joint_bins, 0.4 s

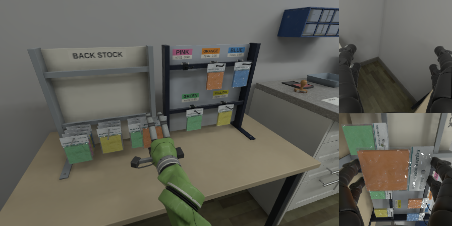R joints -30 -27 76 92 -6 -62 31, 583 3 201, 98 21 0, 0 0 100, 112, tips 18 -63 147, 18 65 147, -18 64 147, -18 -63 147. L joints 58 22 73 94 122 145 -135, 324 587 371, 52 83 -20, 85 -48 21, 126, tips 18 74 147, 18 -74 147, -18 -74 147, -18 74 147. Torso joints 373. Base. Head -5 27. Camera 123 -6 510, 89 -8 -46, -9 -100 0

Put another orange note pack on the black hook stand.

191 135 149 116 210 117 83 198 128 128 128 128 128 128 128 128 128 128 128 128 128 128 128 128 128 128 128 255 128 128 128 128 128 128 128 128 128 128 128 128 128 128 128 128 128 128
